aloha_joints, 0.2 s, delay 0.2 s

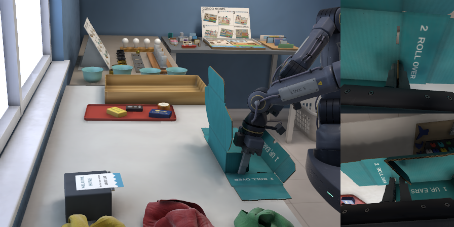R joints -53 9 -22 123 -50 39 64, 419 -100 77, 54 0 -84, 0 100 0, 9. L joints -15 33 4 92 -29 56 32, 516 114 16, 16 0 -99, 2 100 0, 2. Torso joints 322. Base. Camera 919 1252 596, -14 -93 -33, -99 14 4
[-0.255, 0.576, 0.066, 1.605, -0.508, 0.970, 0.557, 0.02, -0.929, 0.161, -0.379, 2.150, -0.876, 0.684, 1.118, 0.08, 0.322, 0.000, 0.000, 0.000]

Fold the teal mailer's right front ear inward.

[-0.248, 0.590, 0.066, 1.604, -0.503, 0.970, 0.549, 0.00, -0.886, 0.037, -0.394, 2.157, -0.865, 0.730, 0.990, 0.42, 0.322, 0.000, 0.000, 0.000]
